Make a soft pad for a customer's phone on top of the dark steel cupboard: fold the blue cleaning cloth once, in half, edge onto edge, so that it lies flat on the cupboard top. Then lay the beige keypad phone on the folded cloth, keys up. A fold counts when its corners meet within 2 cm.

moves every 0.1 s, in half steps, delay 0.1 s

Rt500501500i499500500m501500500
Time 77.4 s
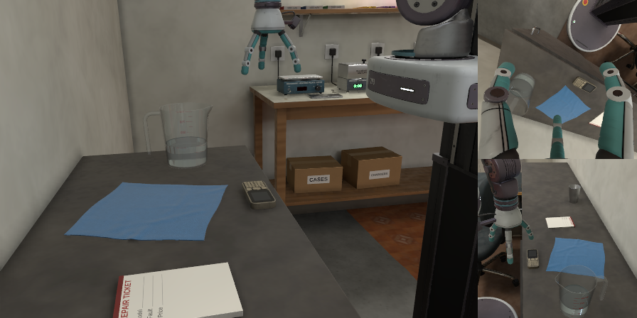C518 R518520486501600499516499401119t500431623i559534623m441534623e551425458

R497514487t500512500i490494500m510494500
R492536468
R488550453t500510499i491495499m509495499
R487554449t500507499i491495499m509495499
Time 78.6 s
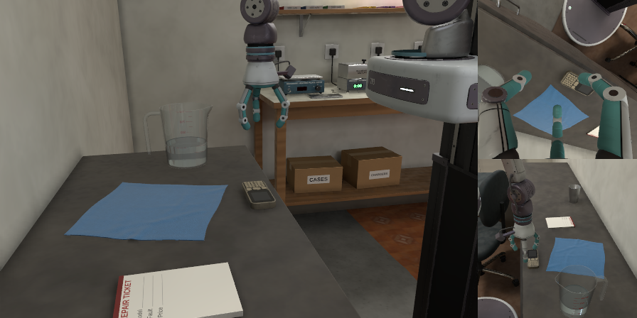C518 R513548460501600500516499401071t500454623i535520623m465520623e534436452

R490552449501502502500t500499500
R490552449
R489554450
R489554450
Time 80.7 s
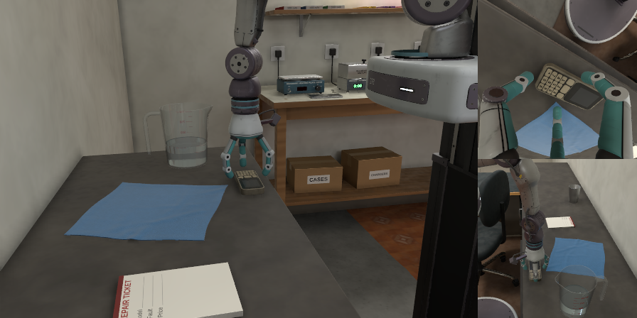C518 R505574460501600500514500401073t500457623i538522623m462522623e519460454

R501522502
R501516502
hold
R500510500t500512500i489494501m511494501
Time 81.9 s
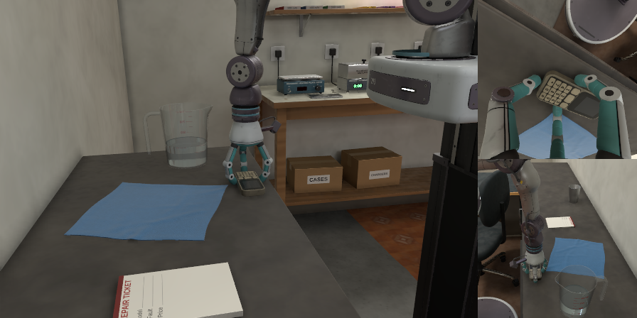C518 R505577460500600500514500401053t500470623i529517623m470518623e518464455

Rt500513496m518490494
R500500503t500512496i482490495m518490495
R501482502i483491495
R501462502i482491494m519490494
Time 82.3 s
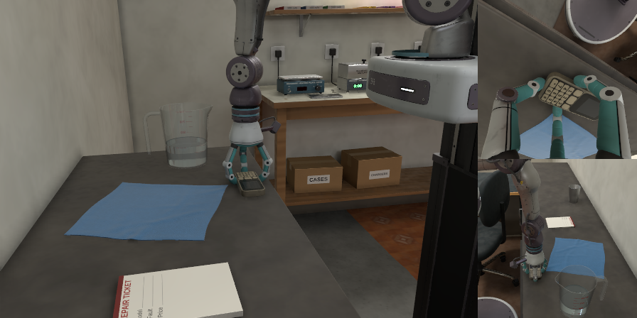C518 R505577461500600500514500401048t500474622i528516622m471517622e518464455

R503452500i482491494m519490494
R503460500i482491494m519490494
R502480499500502500500i482491494m519490494
R500494500i482491494m520491494
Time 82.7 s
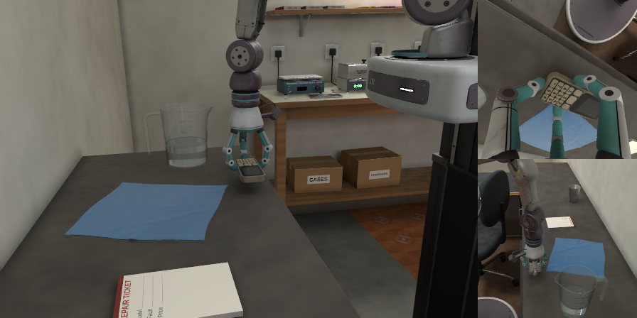C518 R505568461500600500514500401048t500474622i528516622m471517623e520457455

R500500500500500500500i482492494m520491494
Ri481492494m520491494
R504500476i481492494m520491494
R512498432i481492494m520491494
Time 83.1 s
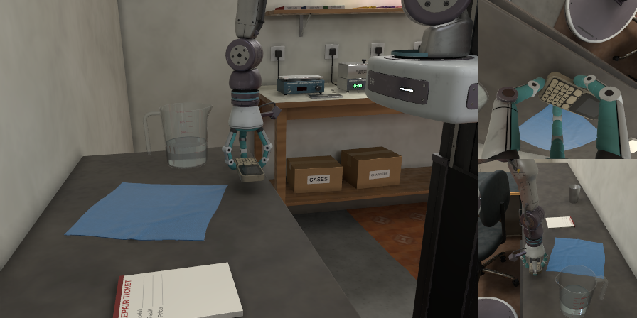C518 R505568460500600500513500401048t500474622i528516622m471517623e520456454

R516498395i481492494m520492494
R517498384i481493494m520492494
R517498384i481493494m520492494
R519498385i481493494m520492494
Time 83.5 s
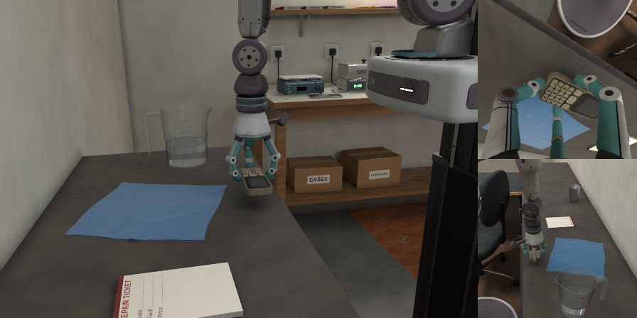C518 R508568437500600500514500401048t500474622i528516622m471517623e518454436

R520498384i481493494m521492494
R520498384500500500500i480493494m521493494
R517496384i480494494m521493494
R517496384i480494494m521493494
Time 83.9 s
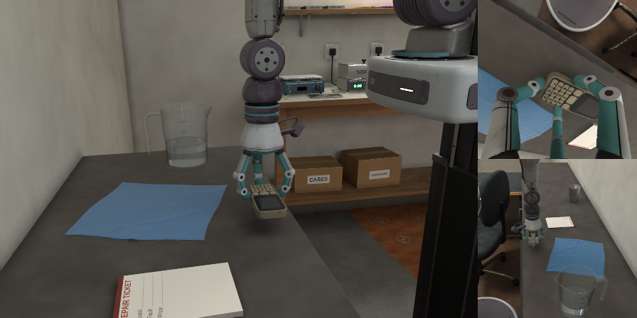C518 R511568416500600500514500401047t500474622i528516622m471517623e519454420

R516504395498500501500i480494494m521493494
R515518413i480494494m521493494
R509530441i480494494m521493493
R506538472i480494494m521493493
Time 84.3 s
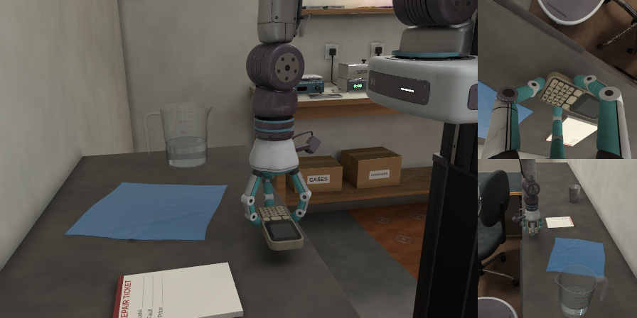C518 R514570396500600500514500401047t500474622i528516622m471517623e524456402

R501534494i480494494m522493493
R500524503i479494494m522493494
R501514502t500506499i489497498m511497498
Rt500501500i499500500m501500500
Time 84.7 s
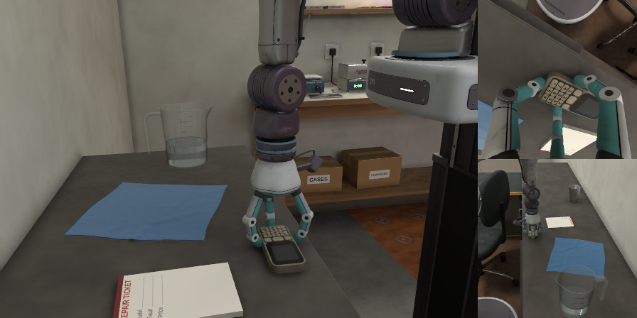C518 R514577394500600500513500401048t500474622i528516622m471517623e523462398

R501502502t500498500i502501500m498501500
Rt500496500i504502500m497502500
Rt500487500i508505500m493504500
Rt500485500i510506501m491505500
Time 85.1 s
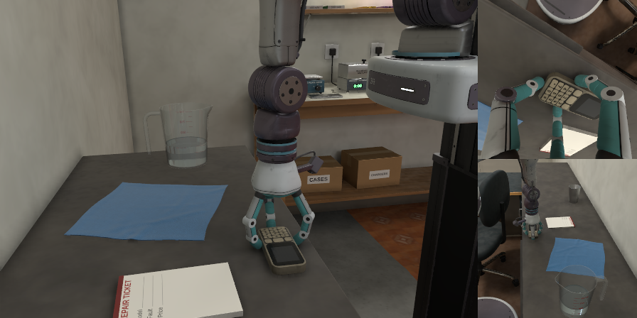C518 R514577393500600500514500401053t500471623i530517622m469518623e523463398

Rt500485500i510506501m491505500
Ri509505501m493504500
Rt500499500i509505501m499501500
Rt500503500m504498500
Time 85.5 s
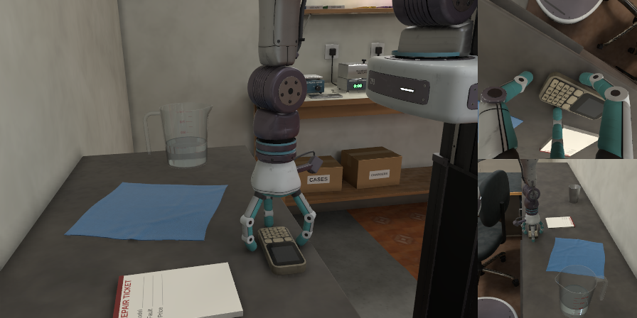C518 R514577394500600500513500401075t500455623i536521622m459523623e523463398

Ri507504501m505497500
Rt500503500i507504501
hold
R498480504500502500500
R493440508500506500500
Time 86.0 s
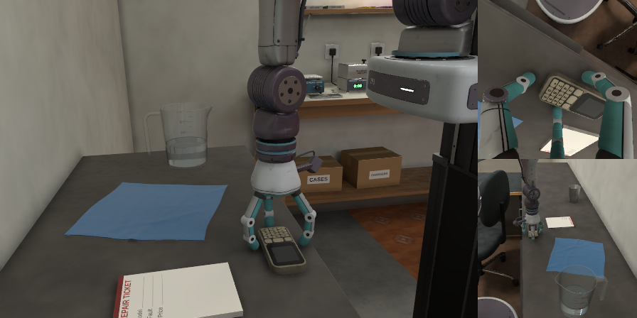C518 R514577394500600500513500401071t500459623i539522623m464521623e523463398

R478426517498516501500i498499500m501499501
R463446527498526501500t500503500i497498500m504498500
R451472534500534500500t500513498i483490499m517490497
R445488536500538500500t500500501i497498500m501500500
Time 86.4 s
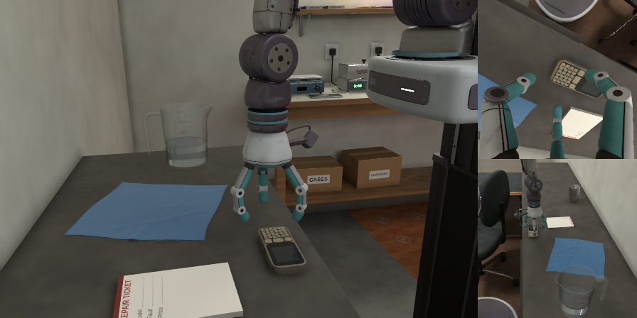C518 R510565396500600500503500400072t500460623i542524624m465520623e525453403

R443498535500538500500i496498500
R446502535500538500500
R446500535500538500500
R446500535500538500500m498501500
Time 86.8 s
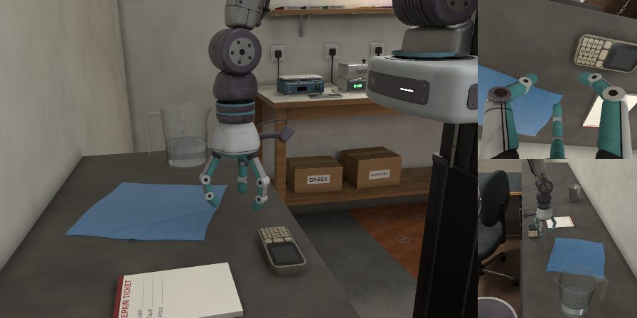C518 R498564403500600500476500403064t500461624i535520624m468519623e521455411

R447502537498536501500
R447502537498536501500
R446502535498538501500
R446500535498538501500
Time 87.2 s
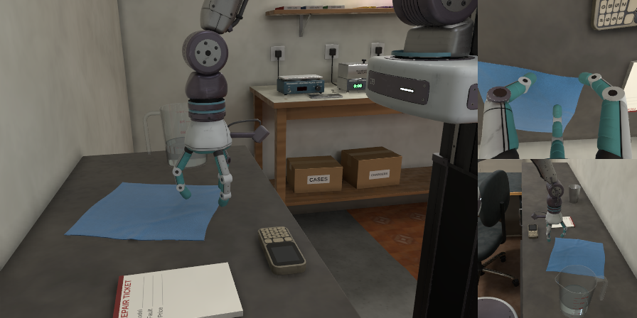C518 R487565410500600500451500413066t500460624i535520624m466520623e517459417

R446500535500536500500
R449502536500536500500
R447502537498538501500
R446500535500538503500
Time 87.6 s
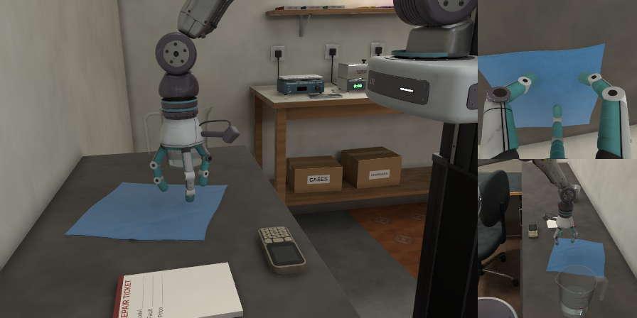C518 R474565418501600500427501432066t500460624i535520624m466520623e513468423

R446500535498536501500
R446500535498536501500
R460500527498530501500
R481500515
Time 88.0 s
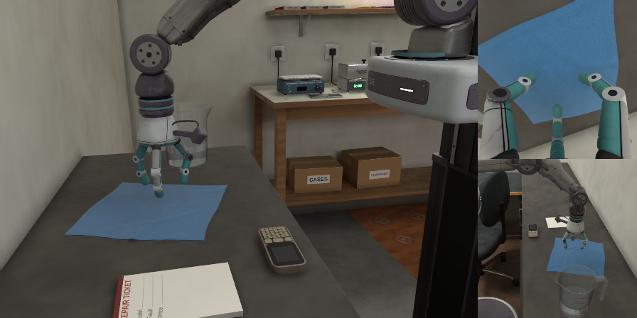C518 R464566424501600500413501450066t500460624i535520624m466520623e511476427

R497500505
hold
hold
R501498502500500500500
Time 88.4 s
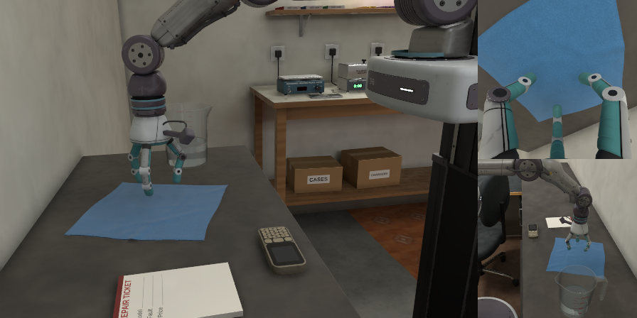C518 R461566426500600500410500457066t500460624i535520624m466520623e511479428

R501504502
R501528507
R500550513
R502550512
R502536509
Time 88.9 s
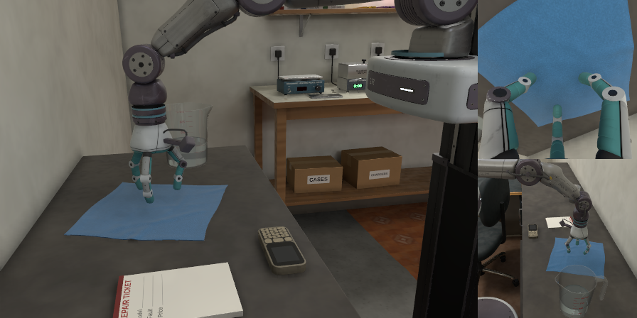C518 R461571427500600500410500457066t500460624i535520624m466520623e510484429

R501524504
R505518503500498500500
R532512505500490500500
R564510510500480500500t500500499
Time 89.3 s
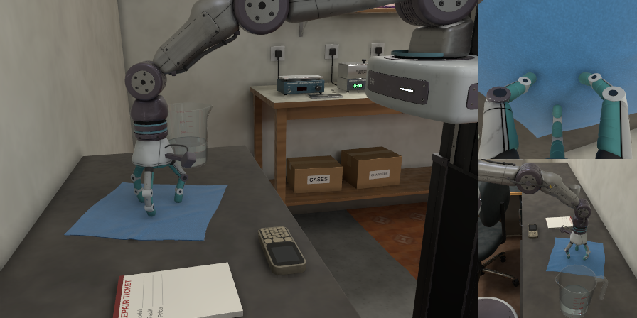C518 R462577428500600500410500455065t500461623i534520623m466520623e510487429

R585510514500474500500
R591508514500474500500
R591508514500474497500t500498500
R585508514500474497500
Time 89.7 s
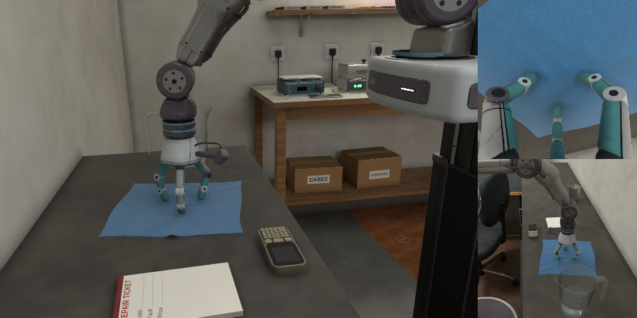C518 R475577430499600500418499443065t500461623i534520623m465520623e511474430

R559508509500482497500t500498501
Rt500499501i501501501
hold
Ri502501501
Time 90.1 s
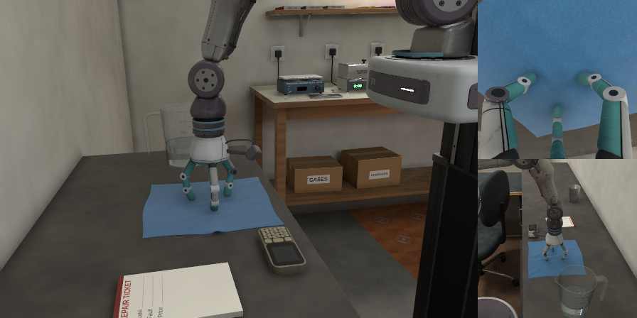C518 R487577431500600500426500433065t500460623i533519623m465520623e512468431

R504508502
R504498502
R504484502
R501472502
